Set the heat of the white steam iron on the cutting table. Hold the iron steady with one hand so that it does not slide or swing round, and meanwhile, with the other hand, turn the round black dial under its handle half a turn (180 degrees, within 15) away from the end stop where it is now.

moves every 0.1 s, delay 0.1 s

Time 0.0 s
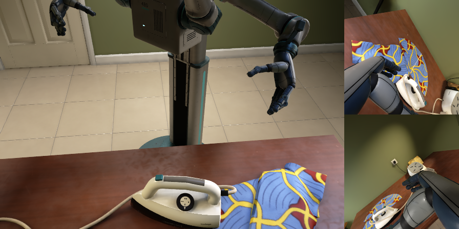C541 R428598474577529443440500420093t515490622i521603619m504605623r487605619l472601598e390585606 L561623413417524449447437557093t515510622i521397619m504395623r487394619l472398598e511563472

hold
Rt507504501i500503499m500501500
Rt534523501i501509496m500510498r500504498
Rt556553489i503523487m500522492r498514493l497504497
Rt552578469i505530479m500531485r497523486l494509493
Rt516587455i504526478m501530482r496529478l491515487
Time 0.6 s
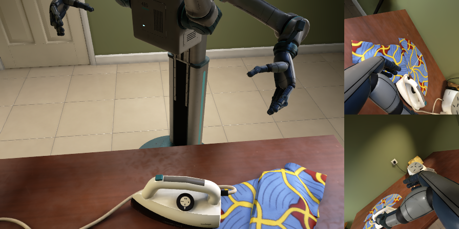C541 R428598474577529443440500420089t548511623i522614615m504615621r487610617l471602598e390585606 L561623413417524449447437557093t515510622i521397619m504395623r487394619l472398598e511563472

Rt489565461m501520486r497520483l492515485
Rt478536479i501506493m500511489
Rm500505494r499506494
Rt491505498i501501498m500504495 Lt504500500i500501500m500496499r500497499l499498499
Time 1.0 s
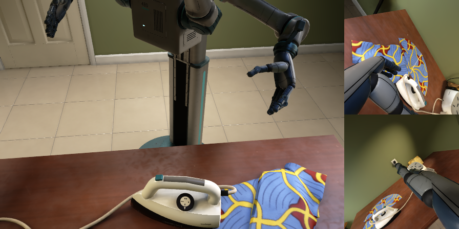C541 R428598474577529443440500420029t564598576i526639593m505646602r483638597l462619583e390585606 L561623413417524449447437557093t515510622i521397619m504395623r487394619l472398598e511563472

Ri500500499l499500500 Lt522486499i500515504m500481494r498487494l496493495
Rt497501500 Lt523481501i500519504m500481493l495494496
Rr500501499 Lt521467502i502510503m500481492r498491495l496494496
Lt515464497i501511501m500482489r499492495l497494495
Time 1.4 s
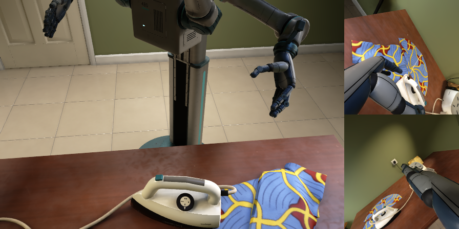C541 R428598474577529443440500420026t556603574i527640592m504649597r483642593l460620581e390585606 L561623413417524449447437557090t533499622i521409622m504380618r486384615l468393595e511563472

Lt513473496i501510501m500485491r499492494l498494494
Ri500500501 Lt512487495i500511501m500489492r499491493l498494495
Lt509494495i499509500m500492494r499491492l498495495
Ri500501500 Lt509497496i499512500r499489490l498496495
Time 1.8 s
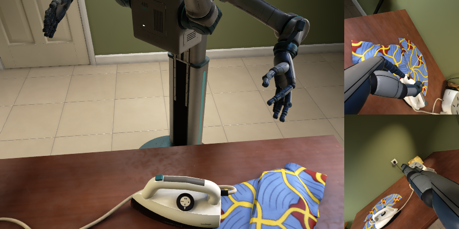C541 R428598474577529443440500420026t555604575i527640592m504649597r483642592l460620581e390585606 L561623413417524449447437557060t550466620i523421624m504361607r485375608l465386589e511563472

Lt508497496i499512499
Lt508497495i499510499
Lt508498496i499508499
Lt509498495i500505499
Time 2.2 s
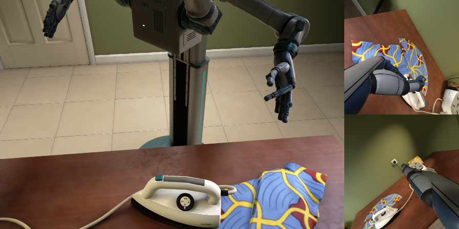C541 R428598474577529443440500420026t555604575i527641592m504649597r483642592l460620581e390585606 L561623413417524449447437557052t561462614i521435623m504356603r484364599l463382584e511563472

Lt511496492
R503503495500499501500 L497500496499502499500t514495489
R509508488499498503500 L493499490497506496500t514494487
R515513479499498506500 L489500483496511494500t513493486
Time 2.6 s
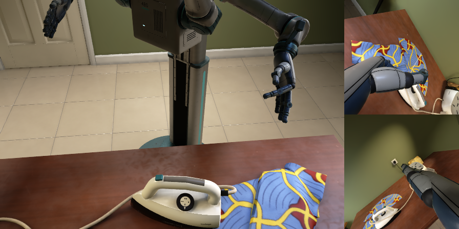C541 R428598473577529443441500420026t555604575i527641592m504649597r483642592l460620581e390585605 L561623413417524450447438558045t575458605i521440622m504356603r484364598l463382584e511563472

R519516472499497508500 L487500479495513492500t511492485
R521518469498496508500 L486500477494514492500t510492484
R520519470498496508500 L484498476493515491500t508491484
R519519471498497508500 L483497476493515491500t506492485
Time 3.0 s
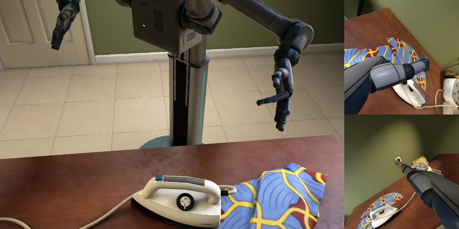C541 R436605462576536447446492417026t555604575i527641592m505649597r483642592l460620581e396570590 L555623405411530464454448572036t590449587i521440622m504356603r484364598l463382584e513564470

R519519471498497508500e531476454 L483498477494515491500t504493487
R521519470498497509500e529484455 L483499477494515491500t503494489
R521520470498497509500e526493457 L483499476494515491500t502495491
R520520471498497508500e524499460 L483499476494515491500t501495492
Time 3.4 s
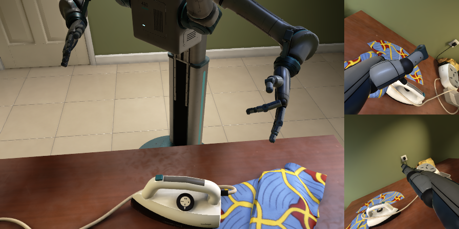C541 R445614449574545450452482414026t555604575i527641592m505649597r483642592l460620581e408561570 L547622395410540483467462586027t597440569i521440622m504356603r484364598l463382584e515565468

R520520471498497508500e523502461 L482498477494515492500t501497494
R521520471498496508500e523506462 L482498477493515492500
R521520471498496508500e522509464 L483498477493515491500t501500499
R521521471498497509500e522511466 L483499477494515491500
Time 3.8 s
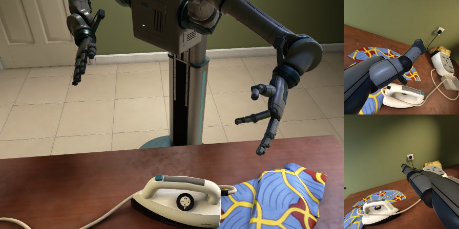C541 R453623436571553453460474412026t555604575i527641592m505649597r483642592l460620581e417562552 L539622385414551499484474595022t599435561i521440622m504356603r484364598l463382584e518568464

R520521471498497509500e522514467 L482498477493515491500t501501500
R520521471498497508500 L482498477493514492500t502501499
R520521471498497508500 L482498477494514492500
R520522471498497508500 L482498477493515491500t502501499
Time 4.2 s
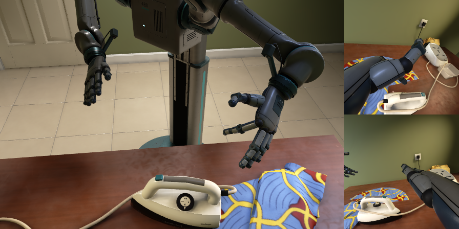C541 R462632423566561455469467411026t555604575i527641592m505649597r483642592l460620581e426569538 L532622375423562513504485599023t600436561i521440622m504356603r484364598l463382584e520573460

R520522472498497509500e511527475 L482499478493515491500t502501499
R520522472498497509500e503534476 L481499478493515491500t502501499
R519521471498497508500e500539478 L481499478494515491500t502501499
R515518475498497507500e500538482 L484499480494512493500
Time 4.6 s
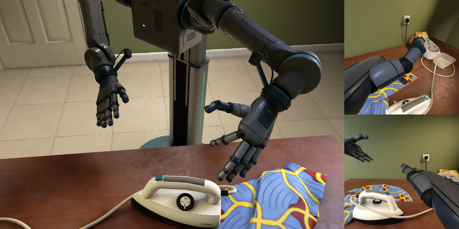C541 R472643410560568457479462410026t555604575i527641592m505649597r483642592l460620581e430581526 L525622365437574523526492596024t603437559i521440622m504356603r484364598l463382584e525581454

R511515481498498506500e501532487 L488499485495509495500t502501499
R506508489e501520492 L493498492497506497500
R502503496499500501500e502507497
R499500499e501501499 Lt501501499
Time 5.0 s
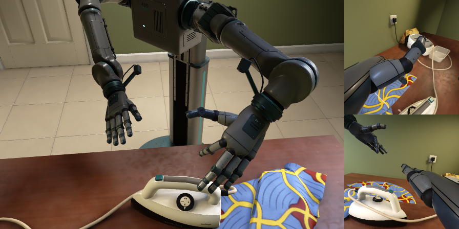C541 R477649402555572458486458410026t555604575i527641592m505649597r483642592l460620581e429595520 L520622359448581527540495591025t605438558i521440622m504356603r484364598l463382584e532592449

Re501500500 L499499500t501500500
Lt500500501
Lt500500501
hold
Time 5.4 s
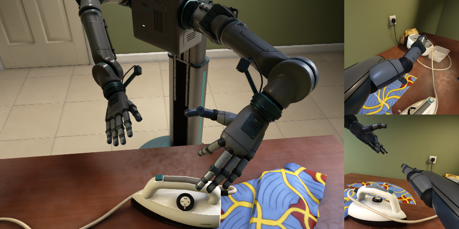C541 R477649402555572458486458410026t555604575i527641592m505649597r483642592l460620581e430595520 L519621359448581527540496591026t606439558i521440622m504356603r484364598l463382584e533592449

R499502500 L500502500
R499506500e500506500 L500507500t499499500e500505500
R500513500e500513500 L500513500e500513500
R501519500e500519500 L500519499t498499501e500519500
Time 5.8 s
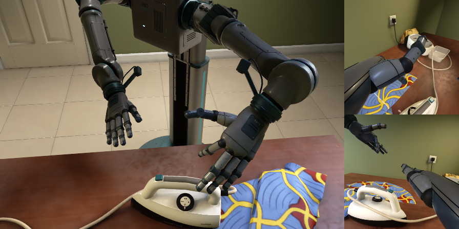C541 R477651402555572458486458410026t555604575i527641592m505649597r483642592l460620581e430597520 L519623359448581527540496591025t606438559i521440622m504356603r484364598l463382584e532593449

R500524500e501522499 L500524499t499499501e498520500
R499525499e502521499 L500525500e497519500
R500520500e501519499 L500520500t500499500e499518500
R500516500e500517500 L500517500e500518500
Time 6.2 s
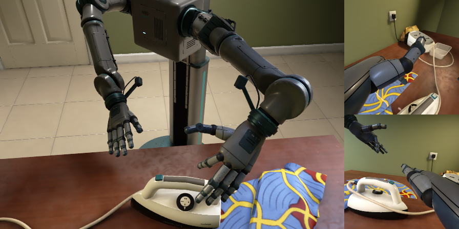C541 R477661402555572458486458410026t555604575i527641592m505649597r483642592l460620581e430605520 L519633359448581527540496591024t604437560i521440622m504356603r484364598l463382584e532601449

R500516500e500517500 L501516501t500501500e500517500
R500518500e501518500 L500518500e500517501
R500518500e500518500 L500519500e500518500
R500517500e500518500 L500518500t500500499e500519500
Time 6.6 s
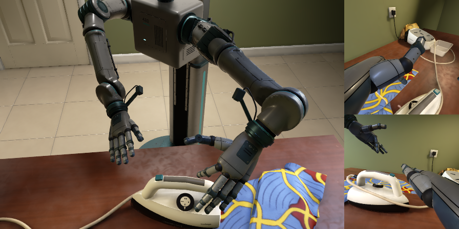C541 R477668402555572458486458410026t555604575i527641592m505649597r483642592l460620581e430613520 L519640359448581527540496591024t604437560i521440622m504356603r484364598l463382584e532609449

R500518500e500519500 L500518500t500499500e500519500
R500519500e500520500 L500519500e500519500
R500519500e500519500 L500519500e500519500
R500519500e500519500 L500518500t502501499e500519500
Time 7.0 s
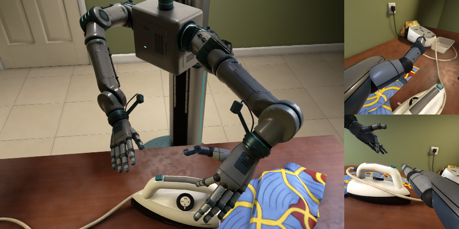C541 R477677402555572458486458410026t555604575i527641592m505649597r483642592l460620581e430622520 L519649359448581527540496591024t604437559i521440622m504356603r484364598l463382584e532617449

R500519500e500519500 L500519500t501501499e500519500
R500519500e500519500 L500519500t501501499e500518500
R500516500e500517500 L500517500e501517500
R500512500e499516501 L500512500t499500500e503518501
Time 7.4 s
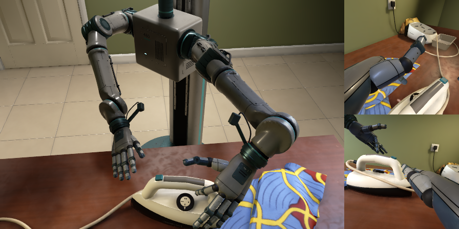C541 R477685402555572458486458410026t555604575i527641592m505649597r483642592l460620581e430630520 L519657359448581527540496591025t605438559i521440622m504356603r484364598l463382584e532625449

R500505500 L500505500t499499501e502513500
Lt499499501e501504500
Lt499499501
hold
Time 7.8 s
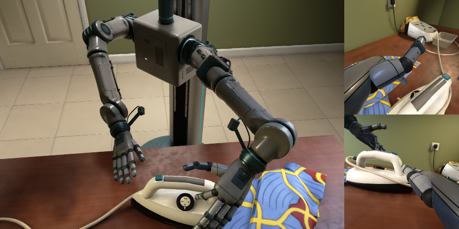C541 R477688401555572457486458410026t555604575i527641592m505649597r483642592l460620581e430634520 L519660359448581527540496591024t605437559i521440622m504356603r484364598l463382584e533630449

hold
R503502495500499499500 L499505501500501500500
R503502489 L497509503499502500500
R499503485501501499500 L496511503499504501500t500501500
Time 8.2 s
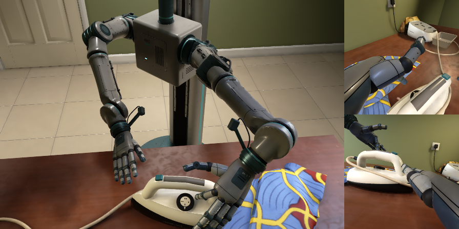C541 R478688401556572458487458410026t555604575i527641592m505649597r483642592l460620581e429637520 L519661359448581527541496591024t604437560i521440622m504356603r484364598l463382584e532630449

R497505485501501498500 L496512504499504501500
R500508486500501498500 L498514505499504501500t501501500
R501510488 L498512506499505501500t500500499
R504509492 L499512507499505500500t500500499
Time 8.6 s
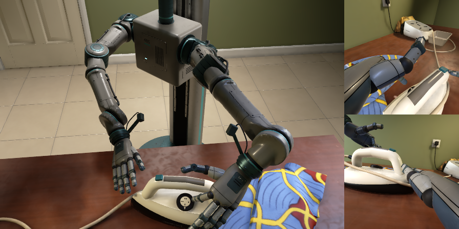C541 R477691395557571459485460410026t555604575i527641592m505649597r483642592l460620581e427657518 L518666361448581529546498589025t604438560i521440622m504356603r484364598l463382584e530630449

R503510496 L499512507499504500500t501500499
R503507498 L498510507499503501500t500500501
R503505499500500499500 L499508506499503500500t500500501
R502504500i500498502 L500506505500502500500t501501499
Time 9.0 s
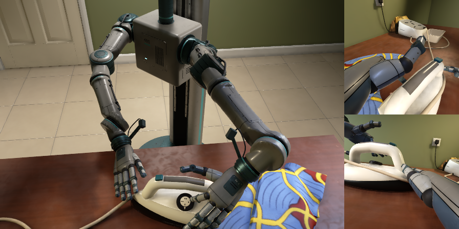C541 R479695393557571458485459410026t555604575i527641592m505649597r483642592l460620581e431662517 L517671364449581531551500586025t605438559i521440622m504356603r484364598l463382584e527630449

R502503501i500498502 L501505504t501501499
R501503500i500498502 L501504503t501500500
R501502500 L501503502t500500501
L500502501
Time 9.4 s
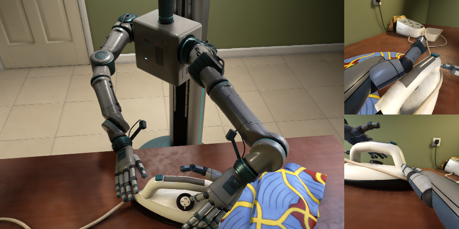C541 R479696393557570458484459410027t555604575i527642590m505649597r483642592l460620581e432663517 L517673366450581531553500585025t605438559i521440622m504356603r484364598l463382584e526629450

Lt501501499
Lt500500499
hold
Lt499499500
R502503501i499497504 Lt498499501
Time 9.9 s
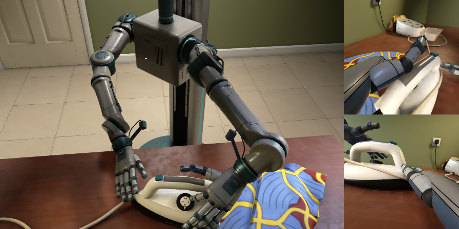C541 R479696393558570458484459410027t555604575i527642589m505649597r483642592l460620581e432663517 L517674366450581531553500585025t605438558i521440622m504356603r484364598l463382584e526629450

R503505502
R503505501i499496505
R503504501i499495506
R503504501i499494507
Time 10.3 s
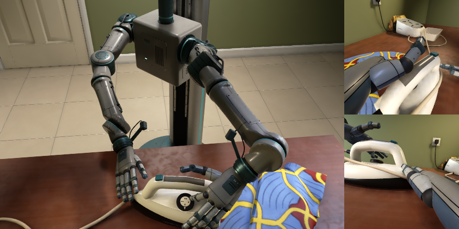C541 R480697393558570457484459410028t555604575i527644587m504651596r483642592l460620581e431663517 L517674366450581531553500585024t603437559i521440622m504356603r484364598l463382584e526629450

Ri499492510 Lt500499500
Rm500498502 Lt501500499
Ri498492511
Ri498493509m500498502 L501501500t502501499
Ri498492510m500498503 L501504500t501501500
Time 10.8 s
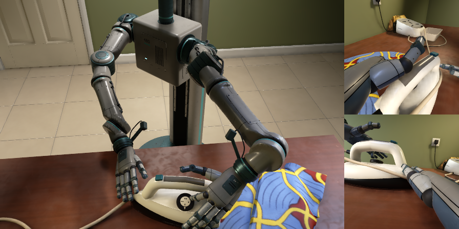C541 R479697393558569457483458411028t555604575i528643588m504650596r483642592l460620581e431663517 L517674366450581531553500585024t604437559i521440622m504356603r484364598l463382584e526629450

Ri498491511m500499502 L501506501
Rm500498503 L501506501t501501500
Ri498490511m500499502 L501505500
Rm500500501 Lt500501500i499505499
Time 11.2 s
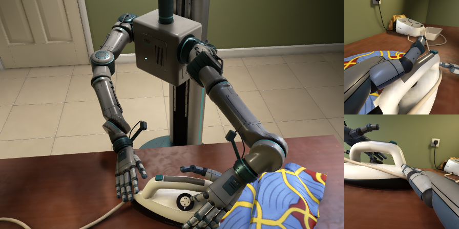C541 R479696393558569456483458411027t555604575i527642590m504649598r483642592l460620581e431663517 L517675367450581531553500585025t605438559i521439622m504356603r484364598l463382584e525628450

Rm500498502 Li499508498
Rm501497503 Lt499499500
Ri497491509m501498502 L501505500t498498500i499510497
Ri497491510m501500500
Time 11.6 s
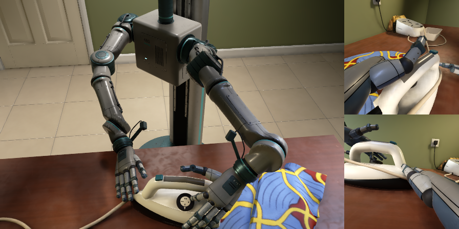C541 R479696393557569456483457411026t555604575i528641591m504649598r483642592l460620581e431663517 L517675367450581531553501585025t605438559i521440622m504356603r484364598l463382584e525629450

Rm500501499 Lt499499501
Ri497491510 L502505499
Ri497490510 L502506497
Rm501500500 L503507495i500508498
Ri497490510 L502508492t501501500i500508498
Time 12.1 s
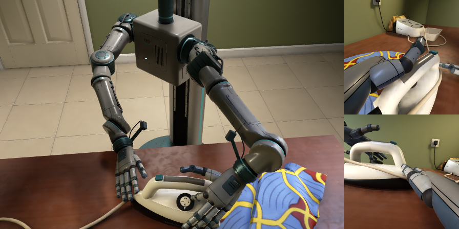C541 R479696393557569456483457411027t555604575i527641591m504650597r483642592l460620581e431663517 L517675367449581531553501585022t604437559i521444621m504356603r484364598l463382584e526629450

Ri497490510 L500509490
Ri498491510 L498509490i500502499
L496509491t501501499i499492502
Ri498490510 L493509493i499487503
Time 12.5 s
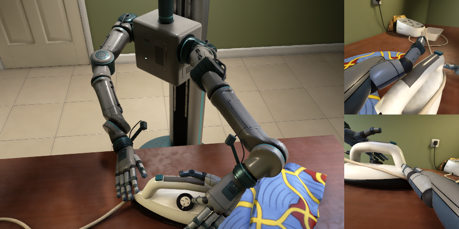C541 R479696393557569456483457411026t555604575i526640592m504650597r483642592l460620581e431663517 L516676364450581531553501585019t605438559i521450620m504356603r484364598l463382584e528633448

Ri498491510 L490508495t500500499i498486503
L490507498i498486502
Ri498491509 L491506500i499487501
Ri498489511 L491504502t499499500i501492501
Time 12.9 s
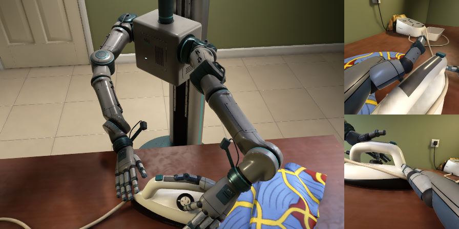C541 R479696393557569456483457411026t555604575i527640593m505650597r483642592l460620581e431663517 L513677362450581531553500585026t605438558i520437623m504356603r484364598l463382584e527635448

L491503504i503500500
Ri498492508 L493501506i503505500
L496499508i502504500
Rm499500500 L499499508t500500501i501502500
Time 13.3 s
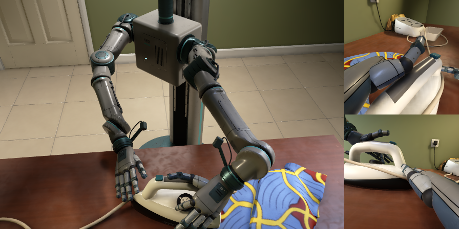C541 R479696393557569456483457411026t555604575i527640593m505650597r483642592l460620581e431663517 L509677364450581531553500585029t604437558i522430624m504356603r484364598l463382584e522631449

L501499507i501502500
Ri497492508 L502500504i502502500
L502501501t501501500
Li501502500
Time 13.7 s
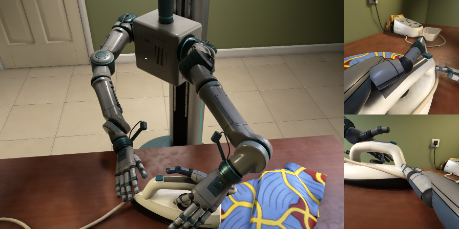C541 R479696393557569456483457411026t555604575i527640593m504650597r483642592l460620581e431663517 L509676368450581531553500585029t604437559i524430624m504356603r484364598l463382584e519627451

Li501502500
Lt501501499i501502500
Ri498492508 Li501502500
Lt500499500i501502500
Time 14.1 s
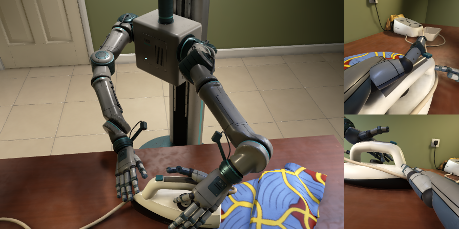C541 R479696393557569456483457411026t555604575i526640592m504650597r483642592l460620581e431663517 L509676368450581531553500585030t605438559i527431624m504356603r484364598l463382584e519627451

Lt499499501i501502500
Ri498491509 Li502502500
Ri498492508 L500502498t500500499
Lt499499500i501502500
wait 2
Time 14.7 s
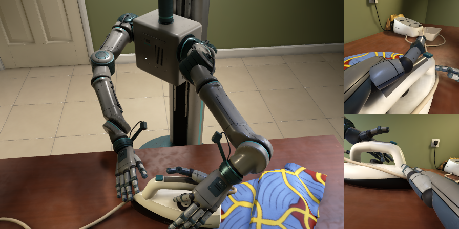C541 R479696393557569456483457411026t555604575i527640592m504650597r483642592l460620581e431663517 L509677367450581531553500585027t605437559i529433623m504356603r484364598l463382584e519628451

R503501502 L500498497t499500501
R502498503 L500495495
R501494504i498493508 L500490493
R500490507i500495506 L501485493t500500499
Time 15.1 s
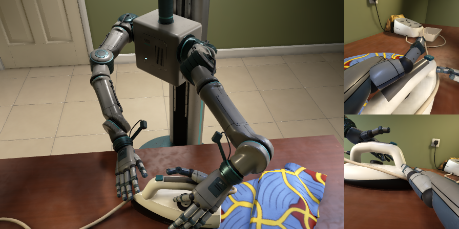C541 R479696393557570457484458411025t555604575i525636596m504650597r483642592l460620581e431661517 L509675366450581531553500585027t603437560i529434623m504356603r484364598l463382584e520628451

R498485511 L503478493t500500499
R497482516i502504496 L507472494t500501500
R496482522501499501500i501505494 L512465499t500500501
R492481526i501506494 L518462504t501500499
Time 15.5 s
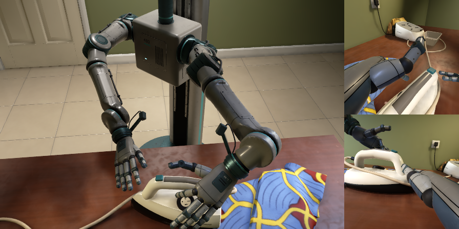C541 R478689398557570458484459410024t555604575i526635598m504650597r483642592l460620581e428646518 L511664363450581532553500585027t603437559i529434623m504356603r484364598l463382584e525629450

R491481529i501504495 L522462509t501500499
R491482529 L525465513t502501499
R493483529 L527469517t501501500
R495484530i500501499 L529473520
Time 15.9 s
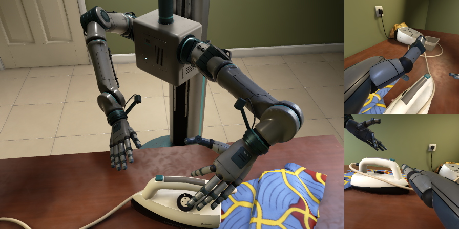C541 R474681411557571458484459410026t555604575i527640592m504650597r483642592l460620581e429622525 L521648367450581531553500585027t605438559i529434623m504356603r484364598l463382584e532624451

R496484531 L530475523t501501500
R496485530 L530478523
R497488524 L524484519
R499492517i500499500 L517490514t500500499
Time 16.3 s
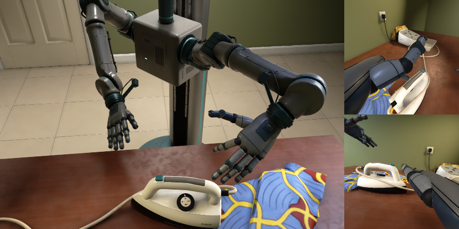C541 R471674423557571458484459410027t555604575i527641592m504650597r483642592l460620581e428609535 L534638377449581531553500585029t606439559i529434623m504356603r484364598l463382584e535616456

R500496509 L509495507
Lt499499500
Lt498498501
Ri500500501
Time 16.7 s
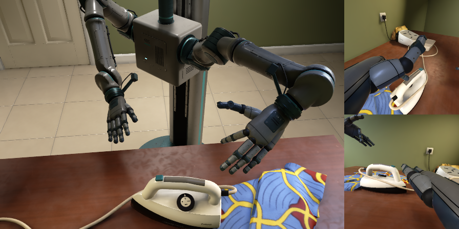C541 R471672427557571458485459410026t555604575i527640592m504650597r483642592l460620581e427605539 L538636380450581531553500585028t606438558i529434623m504356603r484364598l463382584e537613458

hold
Ri500501500 Lt499500501
L500500501
L500499501
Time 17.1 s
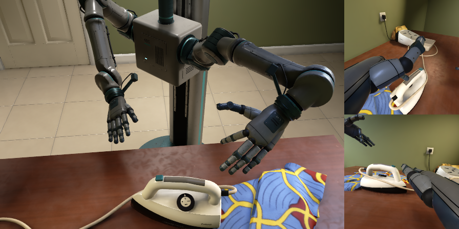C541 R471672427557571458485459410027t555604575i527640592m504650597r483642592l460620581e427606539 L538636380450581532553500585027t604437559i529434623m504356603r484364598l463382584e537613458

hold
Ri500500499
Lt501500499
hold
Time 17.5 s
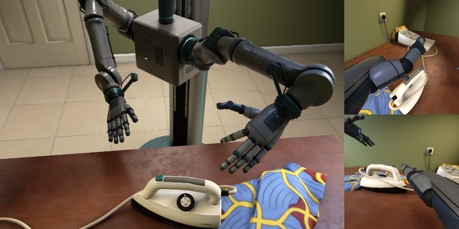C541 R471672427557571458485459410027t555604575i527641592m504650597r483642592l460620581e427606539 L538635380450581532553500585027t604437560i529434623m504356603r484364598l463382584e537613458

hold
Lt501501499
Lt501501500
hold
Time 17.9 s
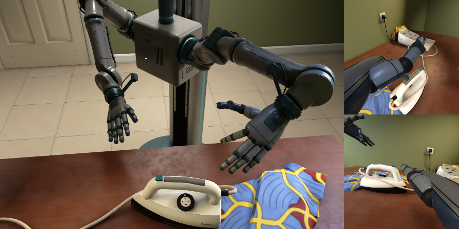C541 R471672427557571458485459410027t555604575i527641591m504650597r483642592l460620581e427606539 L538635380450581532553500585027t605438558i529434623m504356603r484364598l463382584e537613458

hold
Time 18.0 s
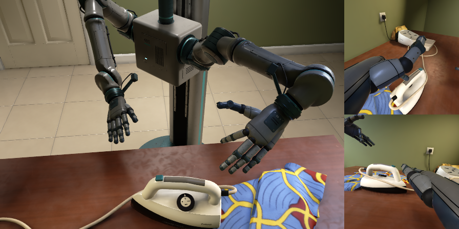C541 R471672427557571458485459410027t555604575i527641591m504650597r483642592l460620581e427606539 L538636380450581532553500585028t605438558i529434623m504356603r484364598l463382584e537613458

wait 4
Lt499500500
hold
Lt499499500
hold
hold
Lt500500501
hold
hold
Lt501501499
hold
Lt501501500
hold
hold
Lt500500499
hold
Lt500499499
Lt499498500
hold
Lt499499501
Lt499500501
done
